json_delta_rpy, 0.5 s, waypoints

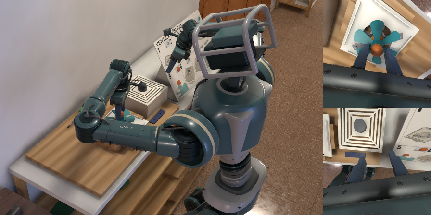R 412 -227 216, 33 13 -93, 36 -93 0, 52. L 439 73 141, 0 0 -100, -39 92 0, 36. Base. Camera -382 1054 1220, 42 -65 -63, -81 -58 6

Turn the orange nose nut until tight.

{"right": {"position": {"x": 0.2, "y": 0.2, "z": -0.4}}, "left": {"position": {"x": -0.1, "y": 0.2, "z": -0.7}, "rotation": {"roll": 0.5, "pitch": 0.3, "yaw": 68.7}}}
